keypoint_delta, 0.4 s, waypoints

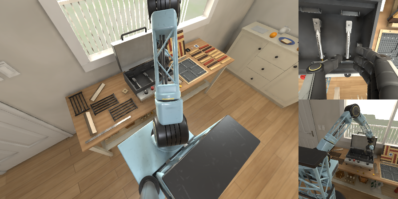R 122 751 867, 6 100 5, 83 -8 55, 36, tips 0 -31 176, 30 28 178, 0 29 178, -30 28 178. Base. Camera 955, 0 85 53, 100 0 0

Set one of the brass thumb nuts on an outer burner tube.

R532481347477497499497505480t500500500i500500500m500500500r500500500 B500500500
